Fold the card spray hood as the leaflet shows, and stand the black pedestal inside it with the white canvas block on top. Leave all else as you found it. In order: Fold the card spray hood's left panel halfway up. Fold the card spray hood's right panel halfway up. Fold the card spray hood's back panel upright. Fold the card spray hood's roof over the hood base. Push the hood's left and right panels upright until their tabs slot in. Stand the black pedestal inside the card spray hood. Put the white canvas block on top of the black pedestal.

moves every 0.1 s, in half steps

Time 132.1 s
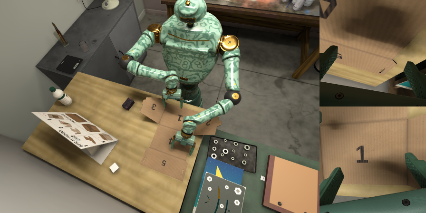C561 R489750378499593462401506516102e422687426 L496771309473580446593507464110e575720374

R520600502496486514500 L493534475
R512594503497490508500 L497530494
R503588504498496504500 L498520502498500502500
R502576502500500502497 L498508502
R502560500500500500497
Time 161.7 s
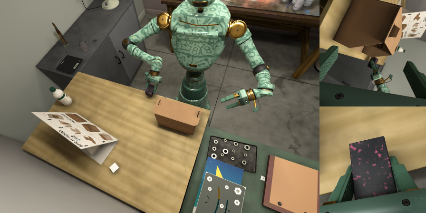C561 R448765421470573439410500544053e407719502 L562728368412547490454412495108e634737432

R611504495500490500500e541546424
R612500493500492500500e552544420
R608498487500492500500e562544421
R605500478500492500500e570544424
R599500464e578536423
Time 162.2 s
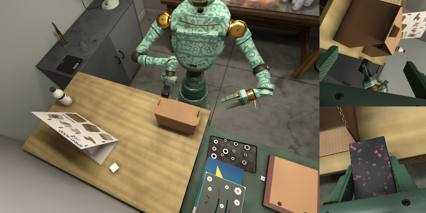C561 R478766417475573437407500537053e423732481 L562728368412547490454412494108e634737432

R593502451e581526425
R590502440498498500500e583516429
R586504436e584510438
R578504439e579502447
R567502446e568494456
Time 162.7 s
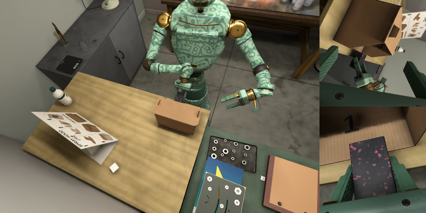C561 R501767401474573437407500537053e446736463 L562728368412547490454412494108e634737432

R549500460
R531500474
R514498488
hold
hold
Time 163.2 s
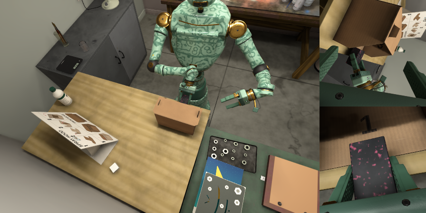C561 R507767396475573436407500536053e454735458 L562728368412547490454412495108e634737432

hold
R500500500
hold
R493502487
R482504462
R475508443
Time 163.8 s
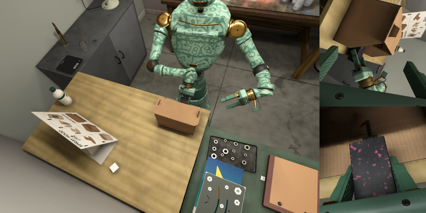C561 R505768390475573436407500537053e454734457 L562727368412547490454412495108e634737432

R473508436
R473508436500500500500e502474484
R475508441e506476485
R478508447e508482487
R483510460500500498500
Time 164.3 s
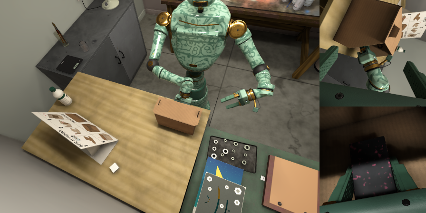C561 R498771374475573437407500537053e455728454 L562728368412547490454412494108e634737432

R487510472
R492510483
R497508490
R498506496
R498504498
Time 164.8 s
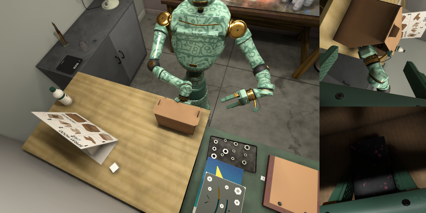C561 R497773370475573436407500537053e456728453 L562727368412547490454412495108e634737432

hold
R498506500500500500525
hold
hold
hold
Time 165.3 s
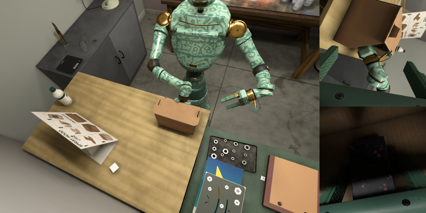C561 R496774370475573436407500537078e456728453 L562728368412547490454412494108e634737432

R502498502
hold
hold
hold
R512490532
R525482563
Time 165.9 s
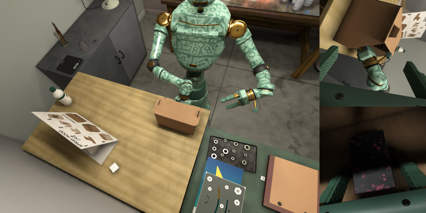C561 R499773374475573436407501537078e455729453 L562728368412547490454412494108e634737432

R531478580e486518514
R532480584e492518513
R530480586e496524516
R524476585500500502503e500526518
R505468573e492520519
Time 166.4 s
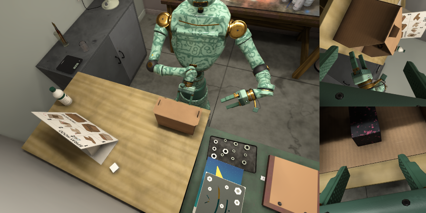C561 R506767397476573436407500536081e453735458 L562727368412547490454412495108e634737432

R481460558500502500504e478510517
R451450538
R431442522500502502504
R420438515
R414436512500502502504
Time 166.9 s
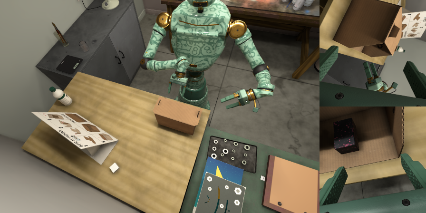C561 R490752405475572436407500537093e441733464 L562728368412547490454412494108e634737432

R412434512
R412436512500504500504
R412434512
R414434510500502502504
R414434510500502502500
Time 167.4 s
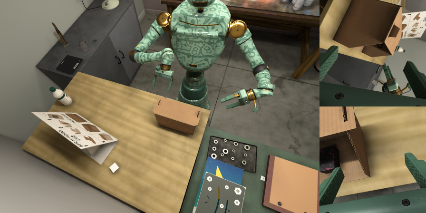C561 R467734408474572436408500538101e423722473 L562728368412547490454412495108e634737432

R414436512500502502505
R414436512
R416436512498502500504
R424442511
R435450508
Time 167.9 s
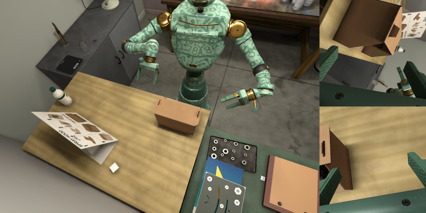C561 R445718411473571435408501539110e410711487 L562727368412547490454412495108e634737432

R451462506500502502500
R467476504
R484488502
hold
hold
hold
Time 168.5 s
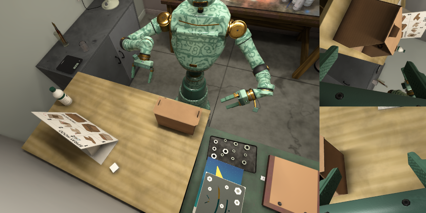C561 R439713411472571436408500540110e408708491 L562728368412547490454412494108e634737432

B501499503
B503496511
B506491522
B509486533
B512482544
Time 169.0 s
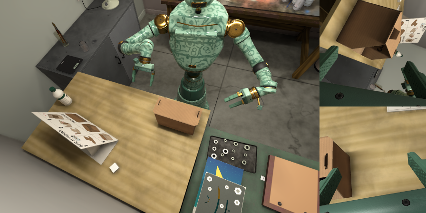C561 R442713402477571433405500533110e405708482 L568727369413547483454412491108e635737436

B514479554
B517476562
B519474568
B520472573
B521470576
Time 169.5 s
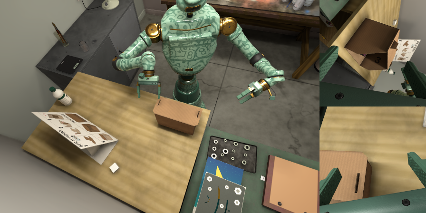C561 R455713375494571430400500508110e400708444 L586728374420547462458412480108e634737455

B522470577
B522470576
B521471574
B519473570
B517476563
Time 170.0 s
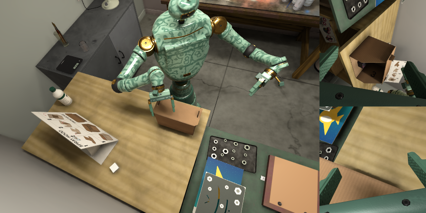C561 R478713349514571431402500480110e406708400 L604728385434547441465412469108e627737476

B515478556
B513481547
B510485537
B507490526
B504494515
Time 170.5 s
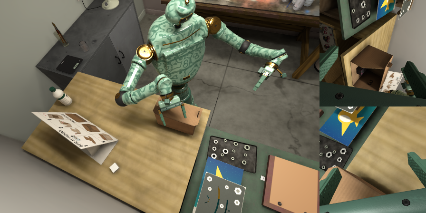C561 R492713338524571434406500466110e415708376 L612728392443547432470412464108e621737488

hold
hold
hold
hold
hold
R461516475500514500500
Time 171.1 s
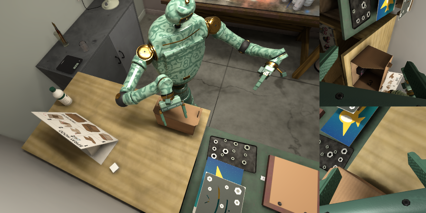C561 R493713339524571434406500466110e415708375 L612728392443547432470412464108e620737488

R422534448498530500500
R405540438498534500500
R406540440498534500500
R410538443498534500500
R410538443498536500500
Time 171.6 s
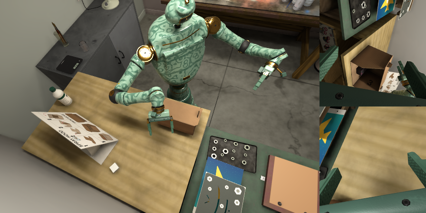C561 R470724323504570429400500495110e403710383 L612727392443547432470412464108e620737488

R408540445498534502500
R408542447498534502500
R405546452498534502500
R406550463498532500500
R405554470496532500500
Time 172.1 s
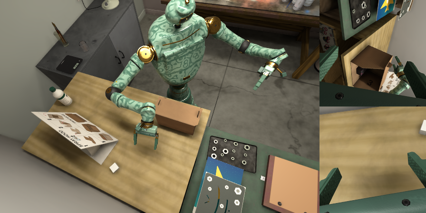C561 R444736309481569431404500527110e396710388 L612728392443547432470412464108e620737488

R404554474496532502500
R404556474498532502500
R406558477500532502500
R406558477500532502500
R408558479498530502500
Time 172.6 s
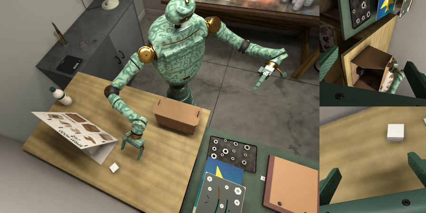C561 R418752301460568438416499554110e394712391 L612728392443547432470412464108e620737488

R414554480498528500500
R425548483498524500500
R445534487498518500500
R464522494500512502500
R484510498500506500500
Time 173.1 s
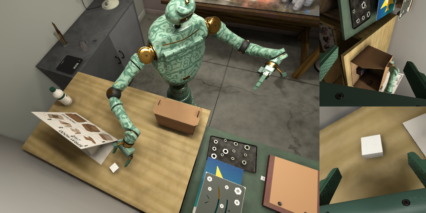C561 R400763297448567447428500570110e396716390 L612727392443547432470412464108e620737488

R498502500500502500500
hold
hold
R482516482500502500486
R464532461500502500472
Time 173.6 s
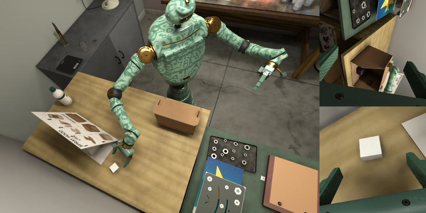C561 R398765295447567448430500571096e398717389 L612727392443547432470412464108e620737488

R461538457500502500500
R464534461500502500488
R470528468
R477520477498500500497
R484514484
